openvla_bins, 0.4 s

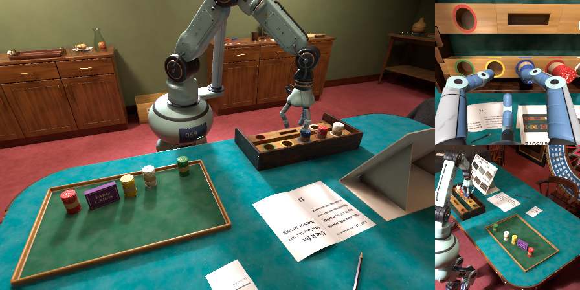R 307 -76 954, 2 85 53, 98 9 -18, 54, tips 0 -35 147, 30 18 147, -30 18 147. Base. Camera 558, -2 -86 -51

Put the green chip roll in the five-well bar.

41 144 105 126 128 128 97 128 128 128 128 128 128 128 128 128 128 128 128
